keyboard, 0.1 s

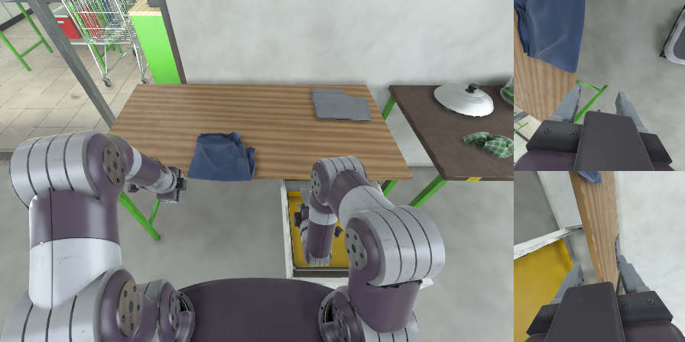R 166 704 426, 0 31 95, 1 -95 31, 66. L -254 638 423, 0 92 39, 0 39 -92, 66. Base. Head 0 52. Camera 976, 0 79 62, 100 0 0

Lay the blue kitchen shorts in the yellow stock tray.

R> a18 f3 w5 z9
